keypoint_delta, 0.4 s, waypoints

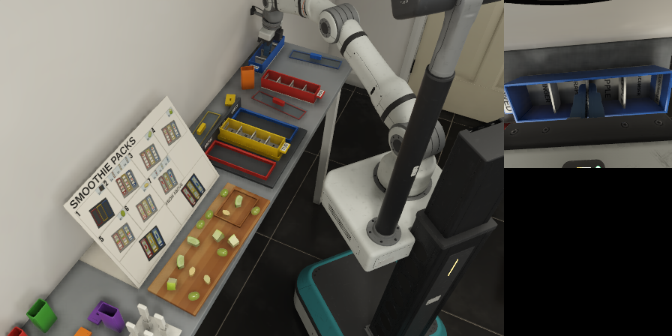R 56 1128 1568, -10 99 5, 44 0 90, 2. Base. Camera 2003, 0 75 66, 100 0 0

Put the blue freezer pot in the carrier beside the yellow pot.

R501413470503501497492501492 B500500500
